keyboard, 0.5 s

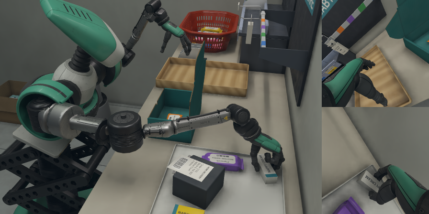R 330 720 870, 2 99 -17, 99 0 11, 31, tips 15 24 124, 23 69 125, 7 70 125, -10 40 61, -21 40 55. L 63 568 1498, 0 100 0, -97 0 24, 96, tips 15 12 123, 21 -106 124, 4 -106 125, -13 -107 122, -28 -104 102. Base. Camera 1521, 0 50 87, 100 0 0

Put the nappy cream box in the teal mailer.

R> a2 r25 x15 ring 0 0 -3 little -1 1 -3
